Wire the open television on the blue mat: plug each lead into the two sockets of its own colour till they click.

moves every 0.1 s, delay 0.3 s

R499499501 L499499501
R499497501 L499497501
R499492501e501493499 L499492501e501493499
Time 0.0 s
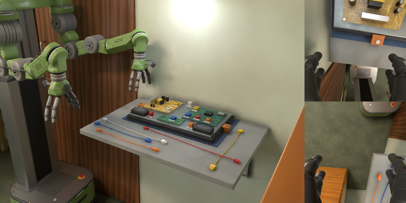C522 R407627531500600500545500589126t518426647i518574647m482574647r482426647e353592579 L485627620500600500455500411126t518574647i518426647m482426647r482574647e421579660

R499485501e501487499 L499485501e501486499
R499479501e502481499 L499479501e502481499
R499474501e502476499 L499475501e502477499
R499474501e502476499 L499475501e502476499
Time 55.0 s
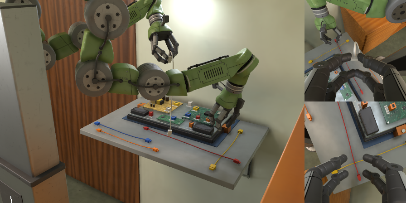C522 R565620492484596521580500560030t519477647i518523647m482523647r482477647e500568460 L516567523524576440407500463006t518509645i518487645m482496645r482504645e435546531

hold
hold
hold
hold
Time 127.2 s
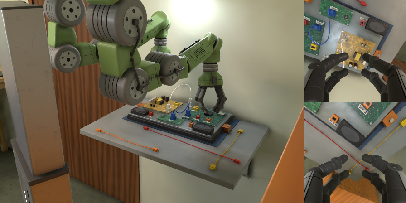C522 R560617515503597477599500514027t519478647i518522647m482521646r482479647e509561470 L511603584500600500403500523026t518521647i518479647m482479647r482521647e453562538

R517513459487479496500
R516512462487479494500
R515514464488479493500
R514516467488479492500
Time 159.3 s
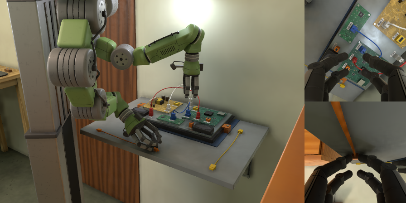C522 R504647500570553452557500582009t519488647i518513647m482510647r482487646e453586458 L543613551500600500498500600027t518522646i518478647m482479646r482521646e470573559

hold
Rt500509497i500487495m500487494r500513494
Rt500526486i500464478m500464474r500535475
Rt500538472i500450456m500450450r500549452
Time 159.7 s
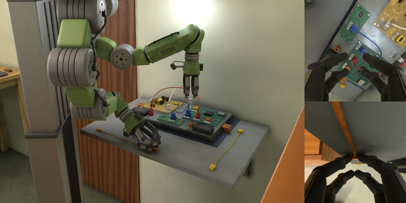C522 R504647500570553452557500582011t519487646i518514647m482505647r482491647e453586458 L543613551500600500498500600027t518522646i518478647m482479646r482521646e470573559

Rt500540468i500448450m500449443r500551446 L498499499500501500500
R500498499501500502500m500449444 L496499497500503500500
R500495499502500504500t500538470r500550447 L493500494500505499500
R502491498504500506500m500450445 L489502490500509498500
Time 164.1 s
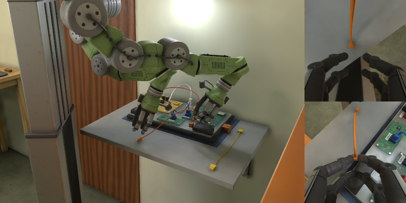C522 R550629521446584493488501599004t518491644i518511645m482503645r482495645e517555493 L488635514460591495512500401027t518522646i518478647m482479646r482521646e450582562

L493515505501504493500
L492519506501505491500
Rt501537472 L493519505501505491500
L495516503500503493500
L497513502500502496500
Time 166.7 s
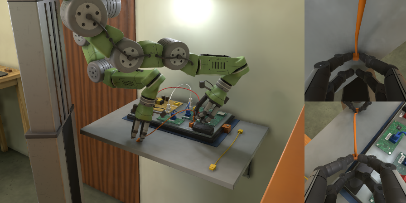C522 R550629521446584493488501599004t519491644i518511645m482503645r482495645e517555493 L486647517473596499506500400011t518515647i518487647m482492646r482508647e443591567

Lt500458467i500553447m500551446r500449445
Li500552448r500450446
Lt501460469m500549448
Lt501464471i500548451r500451447
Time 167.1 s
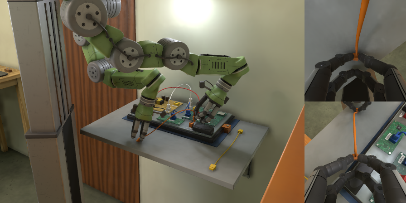C522 R550629521446584493488501599004t519491644i518511645m482503645r482495645e517555493 L486647517473596499506500400006t518512646i518490646m482495645r482505646e443591567

Lt501465473i500547455m500548452r500452451
Lt501468477i500544460m500545458r500454457
Lt501477485i500535474m500535472r500464471
L499500499t501496497i500509494m500509493r500491493
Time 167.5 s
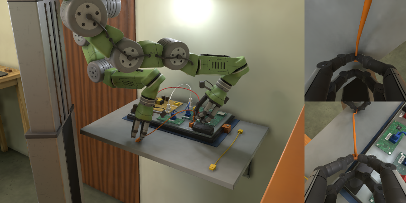C522 R550629521446584493488501599004t519491644i518511645m482503645r482495645e517555493 L486647517473596499506500400000t518507644i518494644m482496645r482504645e443591567

Lt501511502i500488502m500487501r500513501
Lt501514503i500484503m500485502r500516502
Lt500513503i500481504
Lt500505501i500491501r500508501
Li500498500
Lt500498500
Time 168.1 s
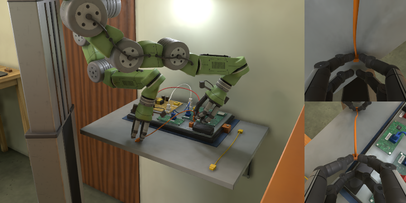C522 R550629521446584493488501599004t519491644i518511645m482503645r482495645e517555493 L486647517473596499506500400013t519516645i518487645m482487645r482512645e443591567

Lm500499500
Li500501500
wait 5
L497501499499500502500
L496502499499499504500
L496502499500499504500
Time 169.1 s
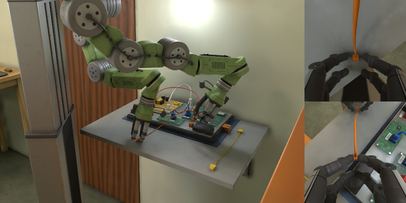C522 R550629521446584493488501599004t519491644i518511645m482503645r482495645e517555493 L486647517473596499506500400025t519520647i518479647m482480647r482520646e443591567

L497501498500500503500
hold
Rt500537473i500447447
hold
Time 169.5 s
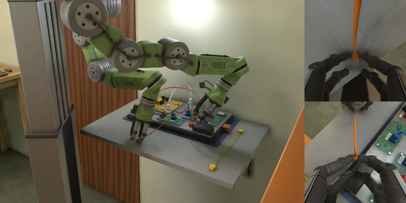C522 R550629521446584493488501599004t519491644i518511645m482503645r482495645e517555493 L485648517469595498506500400025t519520647i518479647m482480647r482520646e444591567

hold
L498500500500499500500t500494500i500505500m500505500r500495500
L498500501500498500500
L499500500t500494500i500505500m500505500r500495500
Lt500494500i500505500m500505500r500495500
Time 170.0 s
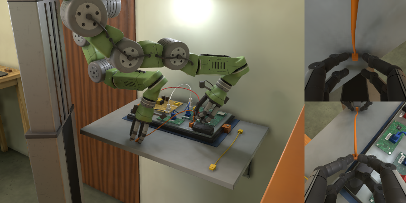C522 R550629521446584493488501599004t519491644i518511645m482503645r482495645e517555493 L484648517468595498506500400025t519520647i518479647m482480647r482520646e444591566

Lt500494500i500505500m500505500r500495500
Lt500494500i500505500m500505500r500495500
Lt500500499i500501499m500505500r500495500
Lm500505500r500495500
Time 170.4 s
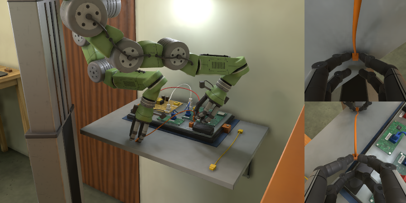C522 R550629521446584493488501599004t519491645i518511645m482503645r482495645e517555493 L484648517468595497508500400012t519513647i518485647m482485647r482515647e444591567

Li500501499m500505500r500495500
Lt500499500m500503500r500497500
Lt500482492i500525488m500523487r500477487
Lt500466478i500545467m500542465r500458465
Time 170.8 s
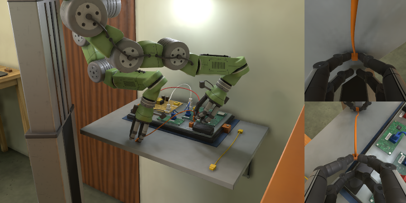C522 R550629521446584493488501599004t519491644i518511645m482503645r482495645e517555493 L484648517468595497508500400010t519512647i518486647m482491647r482509647e444591567

Lt500458466i500554449m500550446r500450446
Lr500451448
Lt500460468m500549449
Lt499461469r500452449
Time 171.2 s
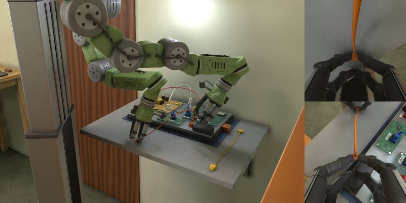C522 R550629521446584493488501599004t519491645i518511645m482503645r482495645e517555493 L484648517468595497508500400006t519509646i518488646m482495645r482505645e444591567

R499498499501501500500 L500496500501499500500i500554449
R499496499501505500500e498504495 L501485501501496497500
R500493499501511499500e497506491 L502473504501493494500e497494503
R502489499500519499500 L505463509502489490500
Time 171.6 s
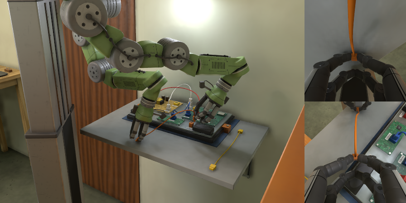C522 R550629521446584493488501599004t519491644i518511645m482503645r482495645e517555493 L484648517468595497508500400004t519508645i518487646m482496645r482504644e444591567

R502488499500524499500e493505484 L509459513503485488500e493493505
R502489500500526499500e490508483 L512463516504484487500
R502491500500526499500 L514471517505484486500
R503492500500526499500 L514477517506484487500
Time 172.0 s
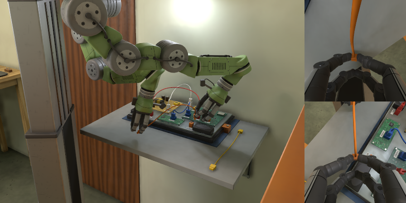C522 R551627522446584503505500600004t519491644i518511645m482503645r482495645e515556490 L486638519476597496518500402004t518508645i518487646m482496645r482504644e441588569

R502494501499526499500 L515482517507484488500
R503495502499526499500 L516486518507484488500
R502496502499526499500 L517489519508484488500
R501497502499527499500 L517491519508485489500
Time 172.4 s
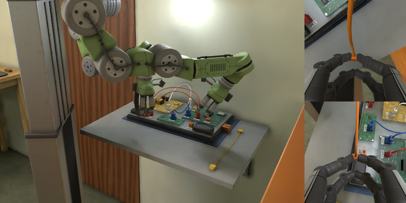C522 R552623523453585522542500591004t519491644i518511645m482503645r482495645e510559483 L493624526497600498542500409004t518508645i518487646m482496645r482504644e437586572

R501498503500527498500 L517493519508486490500
R500499504500526499500e477515492 L518495519509486491500
R500500504499526499500 L518496519509486491500
R500501505499526500500 L518498520509487492500
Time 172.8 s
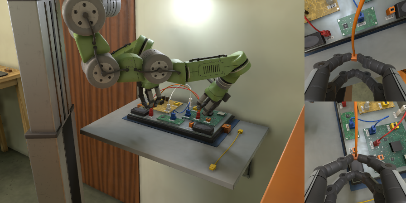C522 R554621524466587537574500567004t519491644i518511645m482503645r482495645e502562478 L501619535513599510562500421004t518508645i518487646m482496645r482504644e436586572

R500502506499526500500 L518500520508489493500t501462470i499554449
R500504506498526499500 L518501520508490494500
R499505506498526499500t499536474i500447446 L518501520507491495500
R499505506499526500500 L517502521
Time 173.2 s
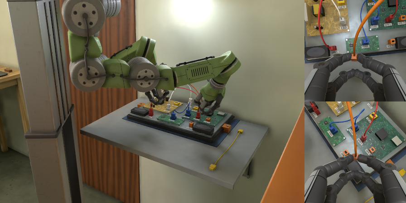C522 R555621526484587546594500533004t519491644i518511645m482503645r482495645e492568475 L509617544521594526577500436004t518508645i518487646m482496645r482504644e439587570

R499507507499526500500 L515503520
R499509508499526500500 L515503520
R499511507499525500500 L514504518
R499512506499522500500 L511504515
